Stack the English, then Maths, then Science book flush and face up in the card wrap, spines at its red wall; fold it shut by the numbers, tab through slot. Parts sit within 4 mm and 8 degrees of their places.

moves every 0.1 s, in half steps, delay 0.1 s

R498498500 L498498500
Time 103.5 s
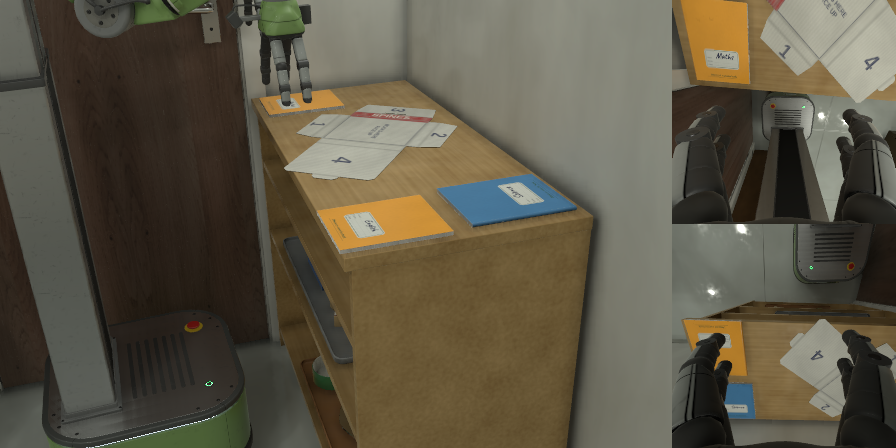C526 R472584568500600500469500595126t518426647i518574647m482574647r482426647e400547575 L457574655500600500531500405126t518574647i518426647m482426647r482574647e384534667

B500497496
L498500500 B501488486
B502476473
B502464460
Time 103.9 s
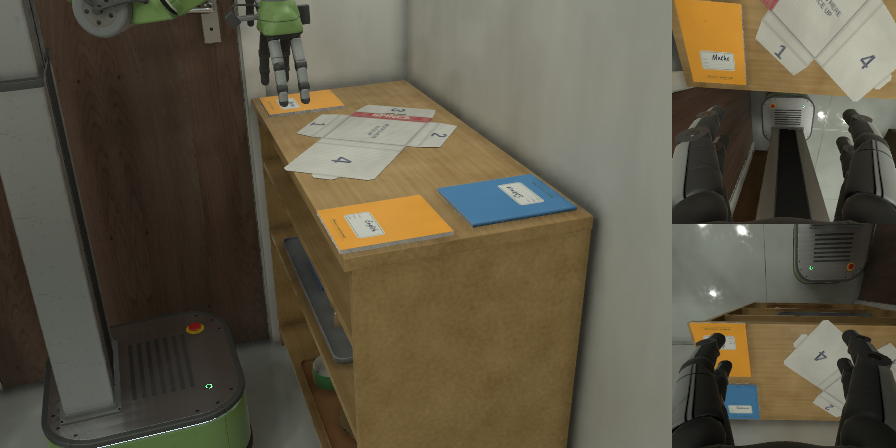C526 R472584564500600499472501596126t518426647i518574647m482574647r482426647e400547573 L458574651500600499528499404126t518574647i518426647m482426647r482574647e386534665

B502455450
B501449442
B501445437
R494498502 B501443436
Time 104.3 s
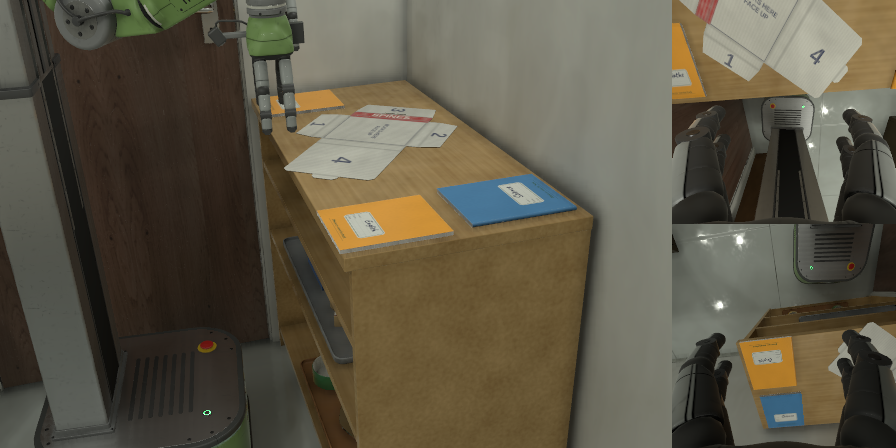C526 R470584528500600500487500599126t518426647i518574647m482574647r482426647e400547551 L470574616499600500513500401126t518574647i518426647m482426647r482574647e398534645

B502445438
B501450442
B501457450
B502465460
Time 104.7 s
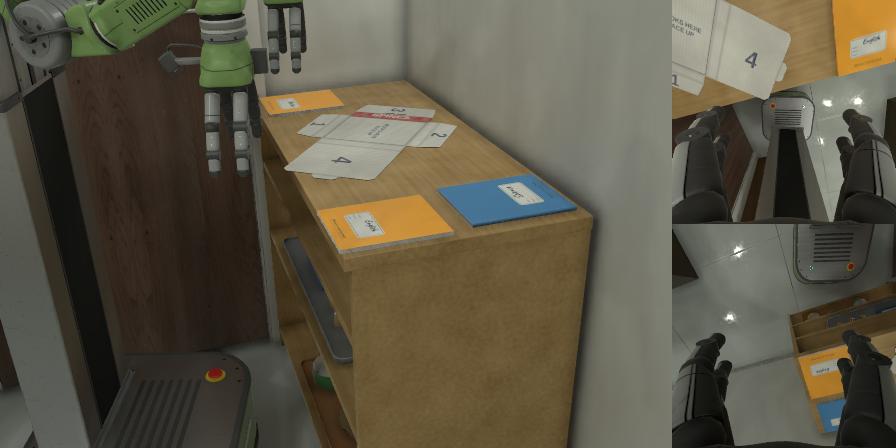C526 R457585486500600501507500600126t518426647i518574647m482574647r482426647e392547519 L475574572500600501493501400126t518574647i518426647m482426647r482574647e411534611

B502477473
B501489487
hold
hold
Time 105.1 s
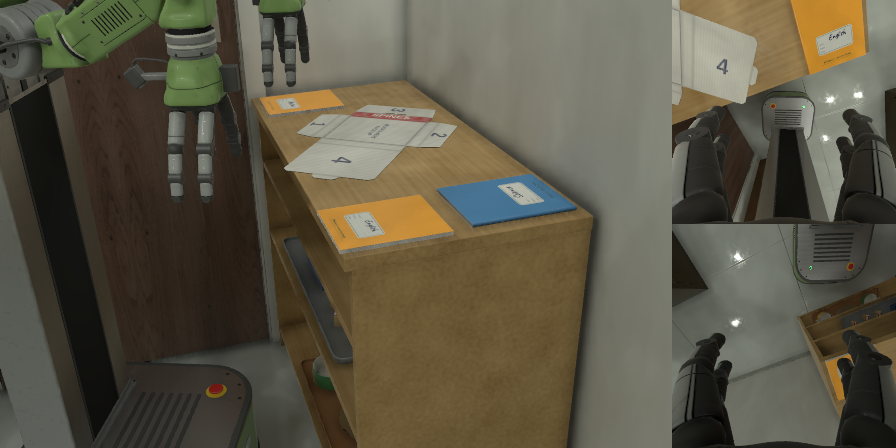C526 R453585475500600501512499599126t518426647i518574647m482574647r482426647e390547512 L475574560500600501488501401126t518574647i518426647m482426647r482574647e413534603

hold
hold
hold
hold
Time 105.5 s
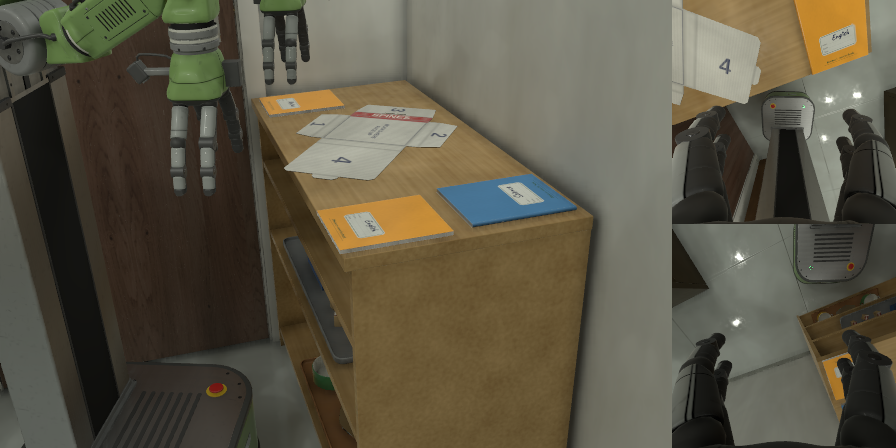C526 R453584477500600500512500599126t518426647i518574647m482574647r482426647e390547513 L475574563500600500488500401126t518574647i518426647m482426647r482574647e414534603

hold
hold
hold
hold
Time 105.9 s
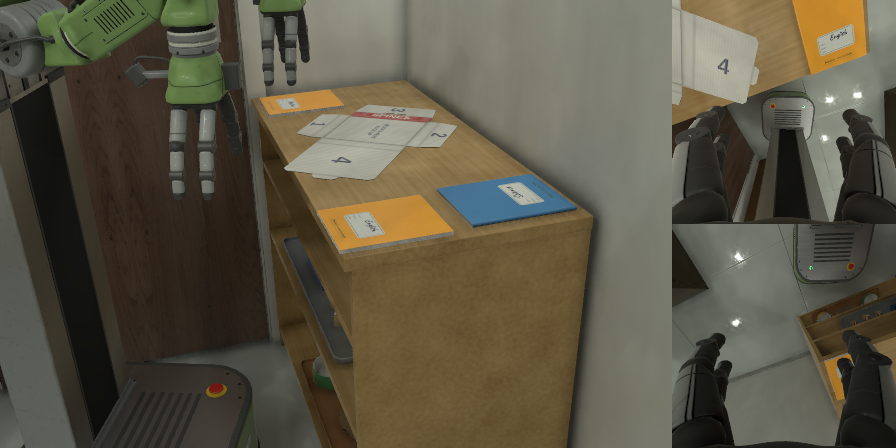C526 R453584476500600500512500599126t518426647i518574647m482574647r482426647e390547512 L475574561500600500488500401126t518574647i518426647m482426647r482574647e414534603

hold
hold
hold
hold
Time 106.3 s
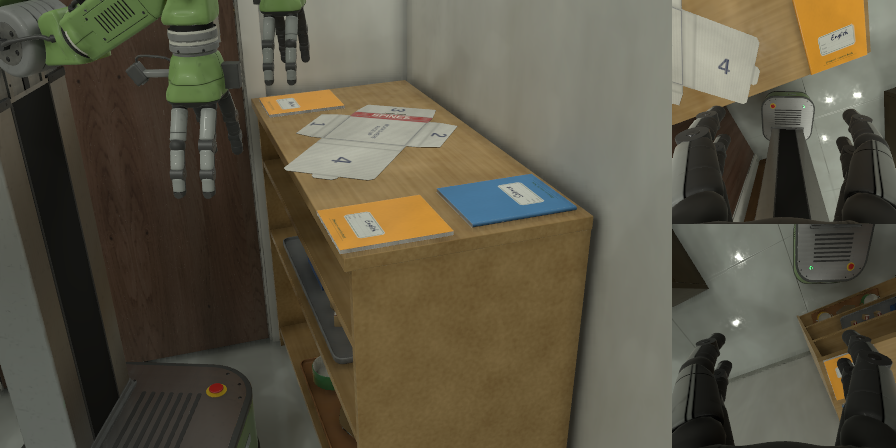C526 R453584477500600500512500599126t518426647i518574647m482574647r482426647e390547512 L475574562500600500488500401126t518574647i518426647m482426647r482574647e414534603

hold
hold
hold
hold
hold
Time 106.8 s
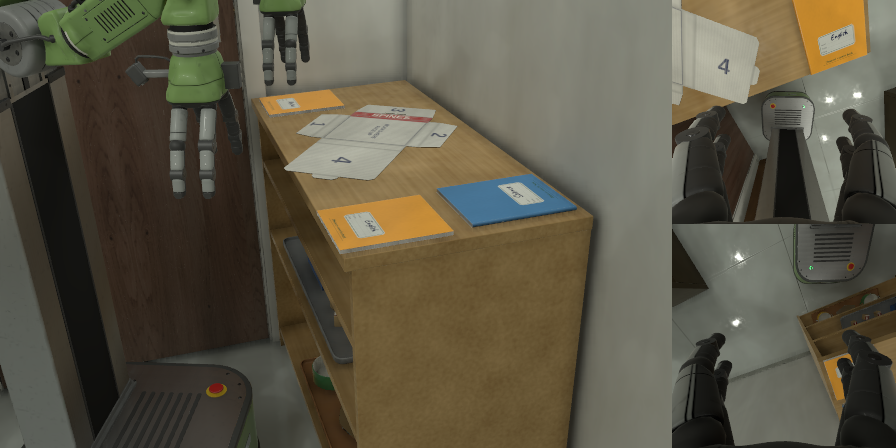C526 R453584476500600500512500599126t518426647i518574647m482574647r482426647e390547512 L475574562500600500488500401126t518574647i518426647m482426647r482574647e414534603

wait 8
R514498493 L505500516500496500500
R535498483e533490481 L517500537500490500500e504510504
R569498478500496500500e557482470 L534500565502482498500
R593498487500494500500 L549500590502474498500
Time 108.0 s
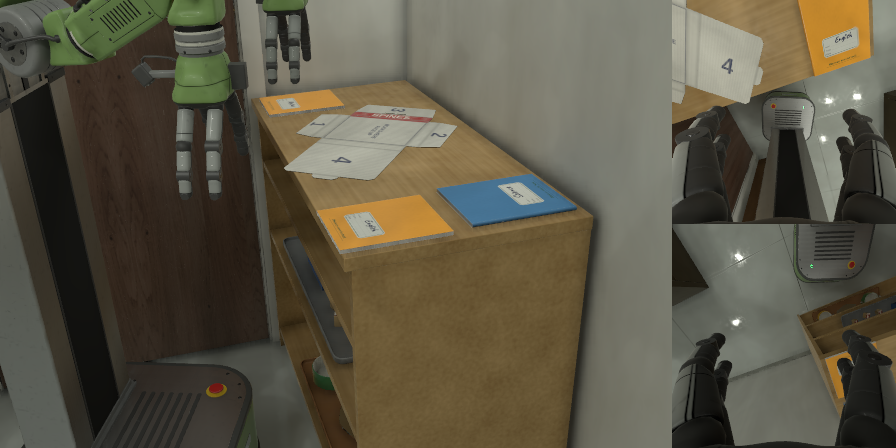C526 R457584475500600500512500599126t518426647i518574647m482574647r482426647e393546510 L476574565500600500492500400126t518574647i518426647m482426647r482574647e414535603

R597496531498486498500 L558500604502470498500
R589494579498478498500 L560502612504468498500
R580492605498474498500 L558500614504468498500
R576490611500474498500 L556500614504468498500
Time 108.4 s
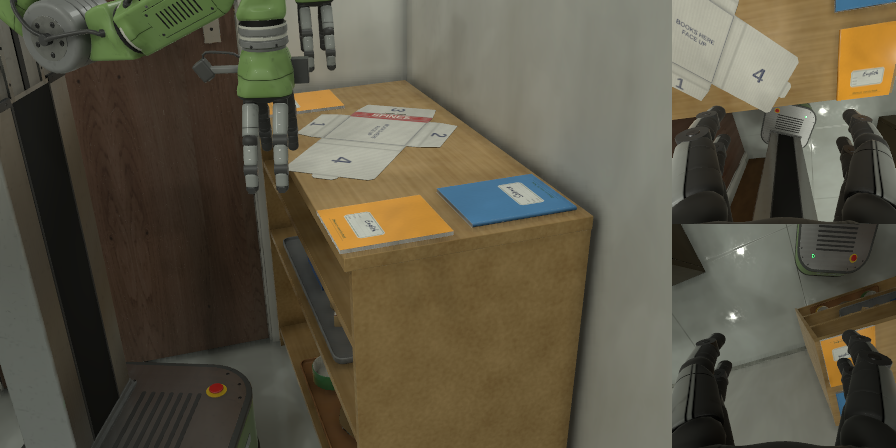C526 R476584480499600500502500600126t518426647i518574647m482574647r482426647e407544506 L488574586500600501513501401126t518574647i518426647m482426647r482574647e417535606

R576492611500474498500 L558500614504468498500
R576492611500474498500 L560500612504466498500
R574494611502474498500 L560500610506468498500
R568494614502474498500 L560498610506468498500
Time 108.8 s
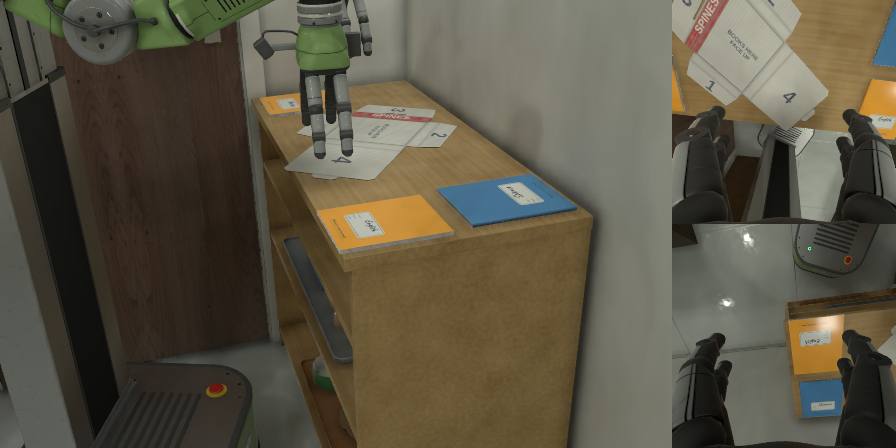C526 R493582503499600498483502598126t518426647i518574647m482574647r482426647e420543509 L501575610500600503536503407126t518574647i518426647m482426647r482574647e427534609

R552492620500474498500 L558498612504468498500
R535492627500474498500 L558498612504468498500
R521492633502474498500 L558498612504468500500
R511492634502474498500 L558498610504468500500
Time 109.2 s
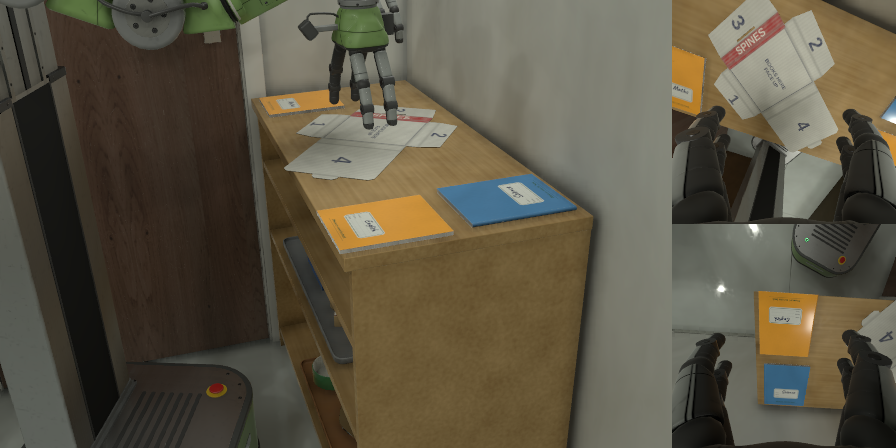C526 R505581528500600498464502593126t518426647i518574647m482574647r482426647e432540518 L514575634498600505557505418126t518574647i518426647m482426647r482574647e441532617

R505492634502474498500 L560498610504468498500
R505494632500474498500e524466559 L560498610506468498500e543488532
R503492630500474498500 L558496606506468498500e574460559
R499492630502472500500 L555496598504470500500
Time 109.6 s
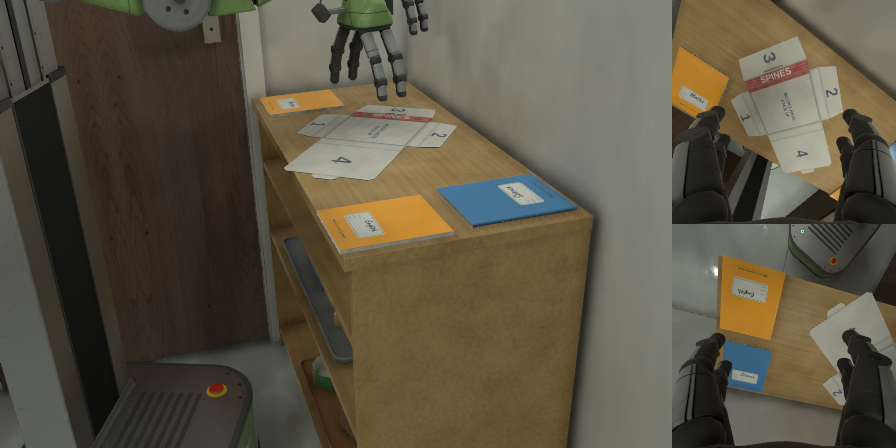C526 R508580557500600498447502585126t518426647i518574647m482574647r482426647e438535530 L526576658496600507575508434126t518574647i518426647m482426647r482574647e457527628

R489492630502470500500 L541496574502478498500
R477488627502466498500 L526496545502486496500
R460490623502462498500 L509496518
R446488616502460498500 L500492502502498498500
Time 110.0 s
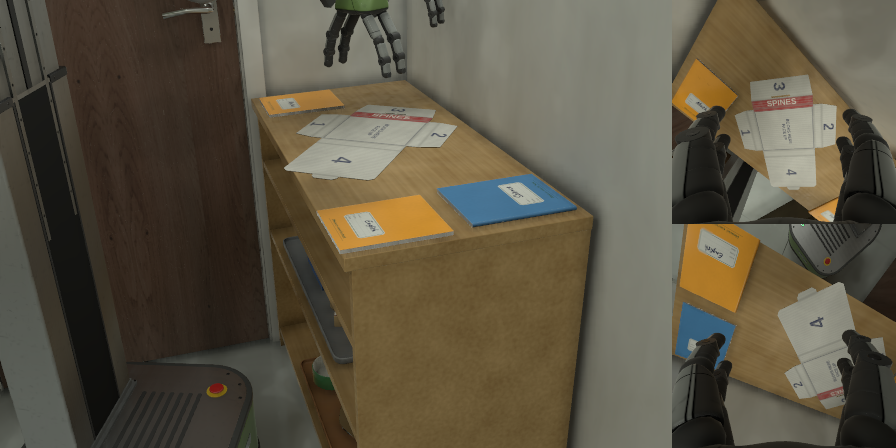C526 R507579585501600498430502571126t518426647i518574647m482574647r482426647e442529544 L536576675494600507585509448126t518574647i518426647m482426647r482574647e468517638

R438488610502460498500
R440490602502462498500
R457492577502472498500
R472494549502482500500
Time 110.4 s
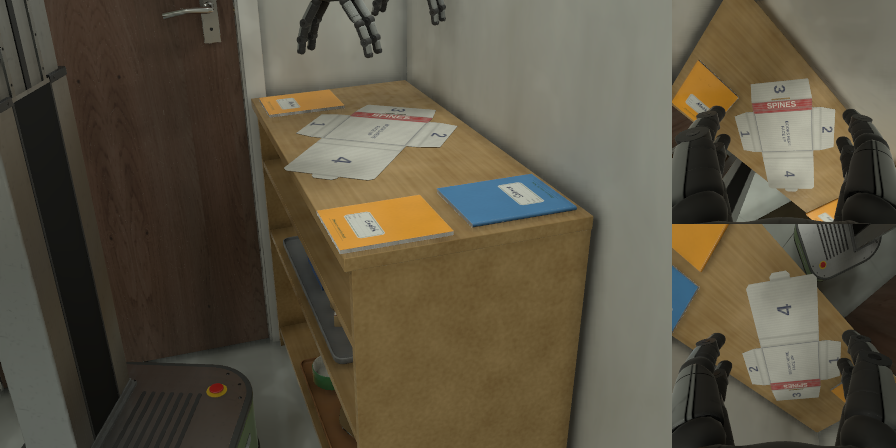C526 R495577609502600498412503548126t518426647i518574647m482574647r482426647e438525557 L536575676495600508585509449126t518574647i518426647m482426647r482574647e468516639

R485496521
R494498504500496500500
hold
hold
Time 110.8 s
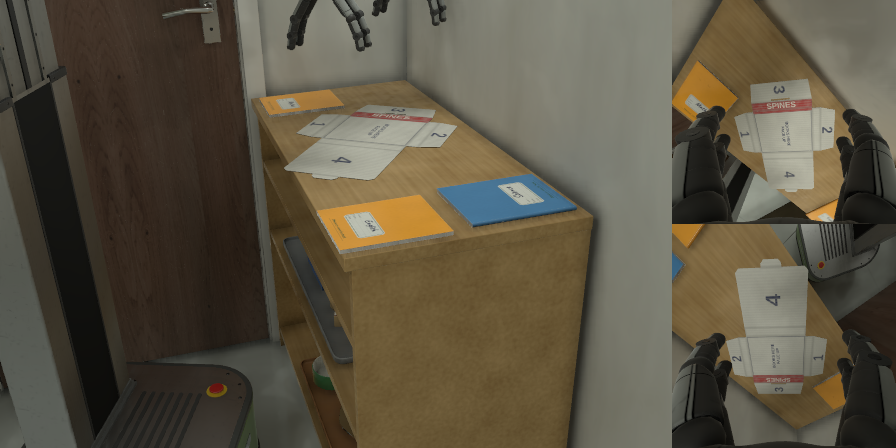C526 R492576616502600498408503540126t518426647i518574647m482574647r482426647e437523561 L536575676495600508585509448126t518574647i518426647m482426647r482574647e469516639

hold
L496498498
hold
hold
